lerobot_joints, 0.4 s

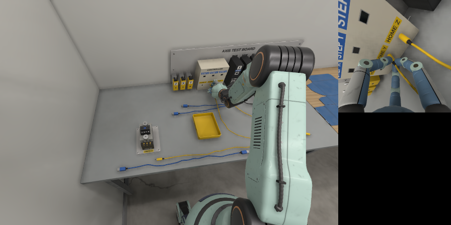R joints 20 50 101 150 39 16, 670 -170 896, 86 1 -51, -51 1 -86, 3, tips 0 -14 144, 5 5 146, -4 5 146. Torso joints 299. Base. Head -8 54. Camera 41 200 1542, 59 -8 -81, -14 -99 0
{"j1.pos": 19.6, "j2.pos": 50.1, "j3.pos": 100.7, "j4.pos": 150.1, "j5.pos": 39.1, "j6.pos": 16.4, "grip.pos": 2, "thumb_x.pos": 0.0, "thumb_y.pos": -14.2, "thumb_z.pos": 144.2, "index_x.pos": 4.6, "index_y.pos": 5.5, "index_z.pos": 145.8, "middle_x.pos": -3.8, "middle_y.pos": 5.4, "middle_z.pos": 146.1, "t1.pos": 298.8, "forward.pos": 0.0, "left.pos": 0.0, "turn_left.pos": 0.0, "pan.pos": -8.0, "tilt.pos": 53.9}

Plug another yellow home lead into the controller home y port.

{"j1.pos": 19.2, "j2.pos": 51.1, "j3.pos": 98.1, "j4.pos": 149.8, "j5.pos": 37.6, "j6.pos": 17.3, "grip.pos": 14, "thumb_x.pos": 0.0, "thumb_y.pos": 4.1, "thumb_z.pos": 134.4, "index_x.pos": -20.9, "index_y.pos": -11.7, "index_z.pos": 122.9, "middle_x.pos": 23.6, "middle_y.pos": -12.9, "middle_z.pos": 122.1, "t1.pos": 299.0, "forward.pos": 0.1, "left.pos": 0.0, "turn_left.pos": 0.0, "pan.pos": -8.0, "tilt.pos": 53.9}
